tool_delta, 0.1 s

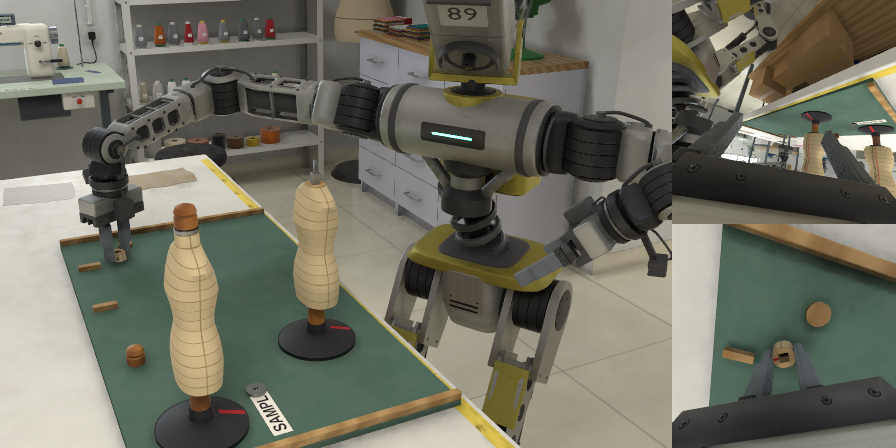R -415 586 1305, 0 100 0, 58 0 81, 26. L 291 455 977, -62 67 41, -56 -1 -83, 105. Base. Camera 613, 0 38 93, 100 0 0

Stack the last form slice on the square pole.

R486500483500500490475 L500500500 B500500500
